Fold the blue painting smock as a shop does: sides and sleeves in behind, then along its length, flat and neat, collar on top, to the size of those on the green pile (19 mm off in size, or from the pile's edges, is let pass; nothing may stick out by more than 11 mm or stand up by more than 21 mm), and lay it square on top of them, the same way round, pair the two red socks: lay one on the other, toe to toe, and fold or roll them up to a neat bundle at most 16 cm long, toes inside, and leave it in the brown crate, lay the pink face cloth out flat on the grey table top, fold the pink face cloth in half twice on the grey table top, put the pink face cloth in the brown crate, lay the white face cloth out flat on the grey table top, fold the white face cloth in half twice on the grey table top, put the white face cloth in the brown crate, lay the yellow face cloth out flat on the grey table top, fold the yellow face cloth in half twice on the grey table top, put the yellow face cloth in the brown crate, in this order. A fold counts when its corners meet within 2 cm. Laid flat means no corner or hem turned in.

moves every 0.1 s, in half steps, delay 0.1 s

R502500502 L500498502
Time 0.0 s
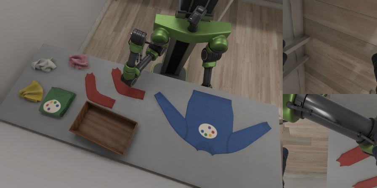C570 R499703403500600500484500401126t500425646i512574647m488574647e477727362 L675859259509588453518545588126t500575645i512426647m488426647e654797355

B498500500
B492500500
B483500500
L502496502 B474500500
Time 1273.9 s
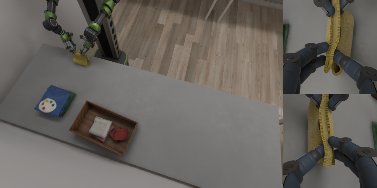C570 R355737432537569438476442422001t500490647i512505648m488511647e325667536 L375737426435569467523558578003t500510647i512491648m488489647e446666504

R488494465513500496500 L490494466513500496500
R490494464515500496500 L490494464513500496500
R490494464515500496500 L490494464513500494500
R489494468513500496500 L490494466513500496500
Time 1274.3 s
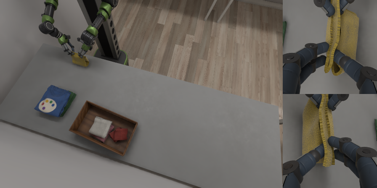C570 R353736425539573443475449418001t500490647i512505648m488511647e327669527 L374736419437573474524551583003t500510647i512491648m488490647e441669496

R492496478 L494496479509500497500
hold
R500498500 L500498500
hold
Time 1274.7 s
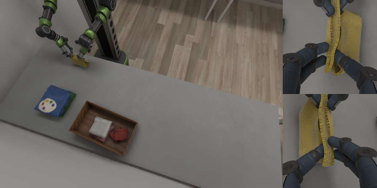C570 R351736420540575448474454415001t500490647i512505648m488510647e327670520 L372736415438575478525545586003t500510647i512491648m488490647e438670489

hold
hold
hold
R501488504498500502500 L501488504496500499500
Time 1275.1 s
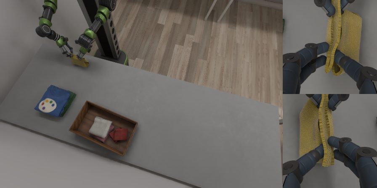C570 R351735421540575448474454415001t500490647i512505648m488510647e327670520 L372735415438575478525545586003t500510647i512491648m488490647e438670489

R503476507493500503500 L503476509494500501500
R502468511489500504500 L504468511489500502500
R502466511489500504500 L504466511489500504500
R502466511489500502500 L504466511489500504500
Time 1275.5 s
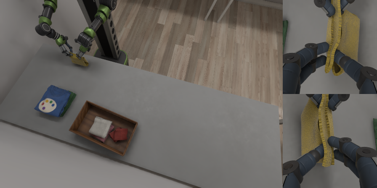C570 R352731422539574445475450417001t500490647i512505648m488510647e327670524 L372731416438574475525549584003t500510647i512491648m488490647e440670493

R503468509489500502500 L504468511489500504500
R502468511489500502500 L502468511489500504500
R504468513489500502500 L504468511491500503500
R504466513491500503500 L504468511491500503500
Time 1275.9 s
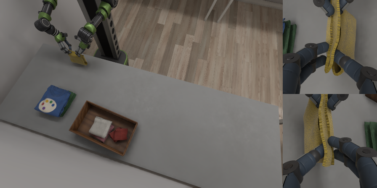C570 R352726423538571441476446420001t500490647i512505648m488510647e327669528 L373726417436571471524555580003t500510647i512491648m488490647e442669497

R504468513491500503500 L504468513491500503500
R502468513491500503500 L504468513491500503500
R502470513491500503500 L504468513491500503500
R503478509493500503500 L503478509493500503500
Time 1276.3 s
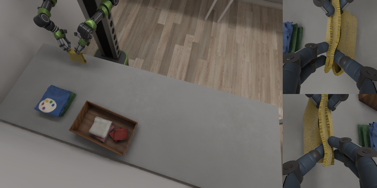C570 R352721425537568437477441423001t500490647i512505648m488510647e326668533 L373721419435569467523559577003t500510647i512490648m488490647e444668501

hold
hold
hold
hold
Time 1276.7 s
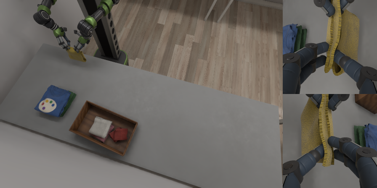C570 R353718426536567435478438424001t500490647i512505648m488511647e326667535 L374718420434567465522561576003t500510647i512490648m488490647e445667503

R497510493 L499510494
R494522485502500498500 L496522485502500498500
R494530479 L494530479
R494532477504500499500 L494532477504500499500
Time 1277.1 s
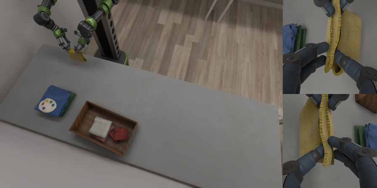C570 R352720425536567435477439424001t500490647i512505648m488511647e326668533 L373720419434567465522561576003t500510647i512490648m488490647e445667501

R494530477 L494532479504500499500
R493530481504500499500 L494530479
R494528485 L496528485502500498500
R495526491 L498526489
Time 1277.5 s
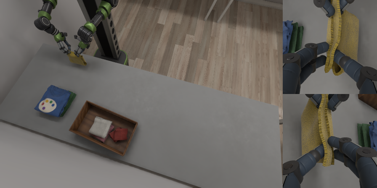C570 R351725420537568437477441423001t500490647i512505648m488511647e327669528 L372726414435568467523559577003t500510647i512490648m488490647e442669497

R497524493 L499524494
R498524498 L499524496
R498524498 L499522496
R500522498 L500522498
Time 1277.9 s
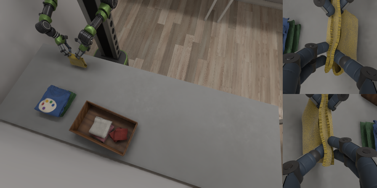C570 R351730419537568437477441422001t500490647i512505648m488511647e327670525 L372730412435569467523558578003t500510647i512490648m488490647e440669494

R503520509496500501500 L505520509496500501500
R506516521491500503500 L508516522491500503500
R509514532489500504500 L511512532489500502500
R510510536489500504500 L510510536489500504500
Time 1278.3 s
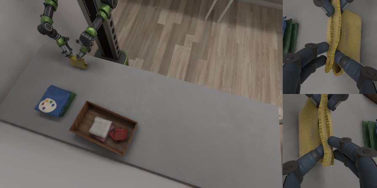C570 R351734419537567436477440424001t500490647i512505648m488511647e327669526 L372734413435568466522560577003t500510647i512490648m488490647e441669495

R510510534489500504500 L510510534489500504500
R511510532489500502500 L510512534489500504500
R509514532489500504500 L511514532487500504500
R509514532487500504500 L511514532487500504500
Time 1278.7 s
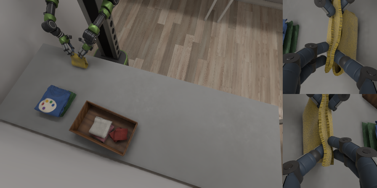C570 R353736425535564431479434428001t500490647i512505648m488511647e326668534 L374736419433564462521566572003t500510647i512490648m488490647e445667502

R509516532487500504500 L511516532487500504500
R508514534485500504500 L511514532487500504500
R509514532485500504500 L511516532487500504500
R508516534487500504500 L511516532485500504500
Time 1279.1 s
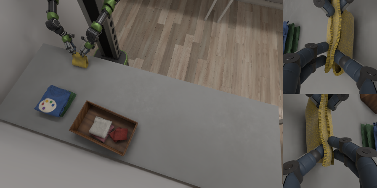C570 R354739430534559427480428433001t500490647i512505648m488511647e323665541 L375739424432559457519572567003t500510647i512490648m488489647e450665508

R511516532487500504500 L509516532485500504500
R509516530487500504500 L509516530487500504500
R507516528487500504500 L510514526487500504500
R506516523487500504500 L508514522489500504500
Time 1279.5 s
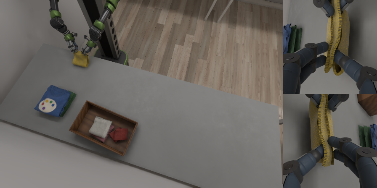C570 R356742436533553422482422439000t500490647i512505648m488511647e319663546 L377742430431554452518578561003t500510647i512490648m488489647e455662512

R506516521489500504500 L506514521489500502500
R505514519489500502500 L506516521489500502500
R505514519489500502500 L505514519489500504500
R505514519489500502500 L507516519489500504500
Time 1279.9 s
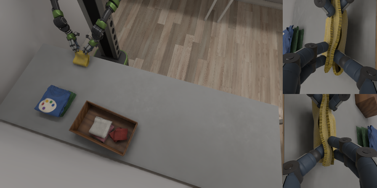C570 R357744440531548418484418445000t500490647i512505648m488511647e315662548 L378744434430549448516582555003t500510647i512490648m488489647e459660513

R507516519489500504500 L507514519489500504500
R505516519489500504500 L507514519489500502500
R505514519489500504500 L507514519489500502500
R505514519489500502500 L507514519489500502500
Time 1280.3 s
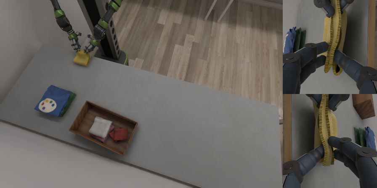C570 R358747443530543415485414451000t500491647i512505648m488511647e310661548 L379747437429544445514586550003t500510647i512490649m488489647e463659512

R506512515491500503500 L505514517489500502500
R504512513493500503500 L506512513491500503500
R504512511493500503500 L504512511493500503500
R504512513494500501500 L504512511493500503500
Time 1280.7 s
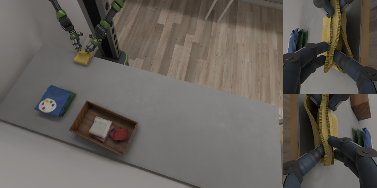C570 R359749446530539413487411456000t500491647i512505648m488511647e304660546 L380749440428539443513589544003t500509646i512490649m488489647e468658509

R504510513494500501500 L504512513494500501500
R502510513494500501500 L504510513494500501500
R502510511493500503500 L504510511494500501500
R504510511493500503500 L504510511493500503500
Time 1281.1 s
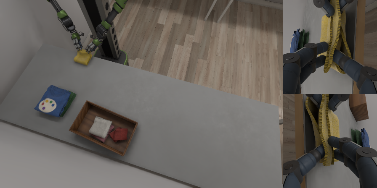C570 R359751448529536411488409460000t500491646i512505648m488511647e300661543 L380751442428536441512591541003t500509646i512490649m488489647e472658505

R504512511493500503500 L504510511493500503500
R502510511494500501500 L504510511493500503500
R501508506494500501500
R500504502 L500504502496500501500
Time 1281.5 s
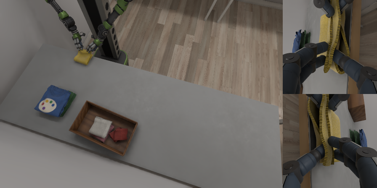C570 R360753450529532410489408463000t500491646i512505648m488511647e296661538 L381753444427532440511592537003t500509646i512489649m488489647e475658499

L500502498
R498502498498500502500 L498502498
L500500498498500500500
hold
